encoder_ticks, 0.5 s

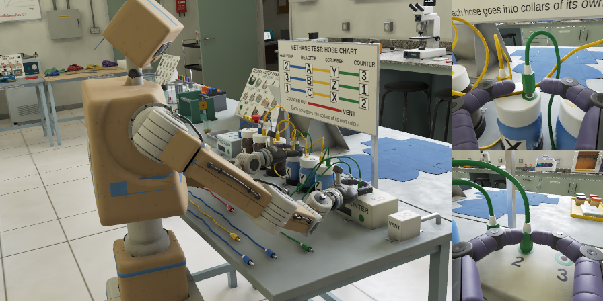R joints 52 17 -86 61 32 -5 151, 649 -73 97, 88 48 0, 48 -88 0, 7, tips 0 -13 130, 0 11 131. L joints 22 -4 -40 84 65 -14 84, 584 236 140, 92 40 0, 40 -92 0, 27, tips 0 22 130, 0 -21 130. Torso joints 443. Base. Camera -127 -1296 629, 27 92 -28, 95 -30 -7
2636,2242,1074,2738,2410,1987,3769,7,0,-13,130,0,11,131,2304,2005,1588,3001,2783,1887,3003,27,0,22,130,0,-21,130,443,0,0,2048

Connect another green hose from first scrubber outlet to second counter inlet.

2637,2244,1074,2743,2408,1984,3769,0,0,5,117,0,-16,110,2276,1993,1570,3130,2758,1752,2898,27,0,23,130,0,-22,131,443,0,0,2048
